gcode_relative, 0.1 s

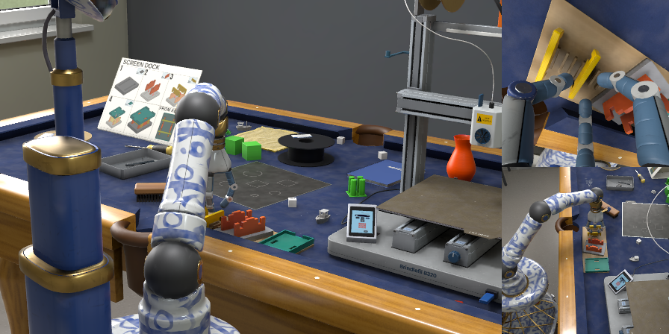R 460 374 65, -1 -1 -100, 15 -99 1, 35, tips 0 -25 146, 22 12 147, -22 13 147. Base. Camera -801 -1188 794, 63 71 -30, 75 -66 1

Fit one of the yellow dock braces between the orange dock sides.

G91 G1 X0.1 Y0.4 Z-0.3 A0.0 B0.0 C0.0 S35.1
